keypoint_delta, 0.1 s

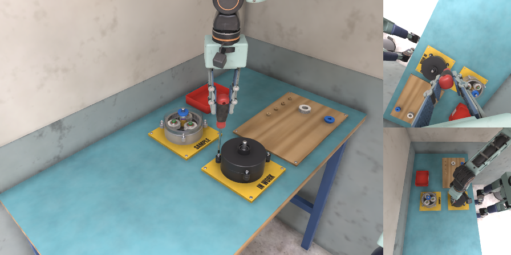R 75 484 739, 0 100 1, -100 0 -3, 32. Base. Camera 1583, -1 60 80, 100 1 0

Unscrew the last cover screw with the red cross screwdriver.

R498500499468499489534499510 B500500500
